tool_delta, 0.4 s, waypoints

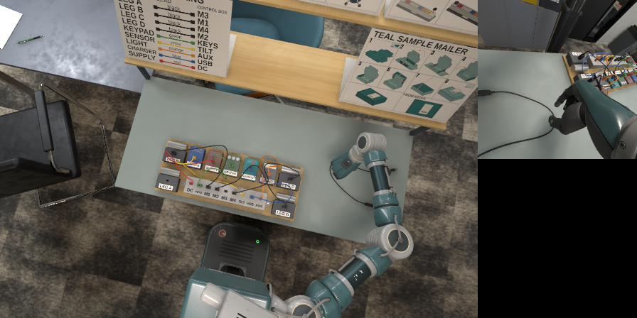R 405 1190 145, 25 97 2, -79 21 -58, 11, tips 15 29 124, 15 65 125, 6 44 74, -10 41 66, -22 40 59. Base. Camera 2155, -1 99 16, 100 1 0

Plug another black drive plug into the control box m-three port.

R565495510496531460500t500501500i500500500m500500500r500500500l500500500 B500500500
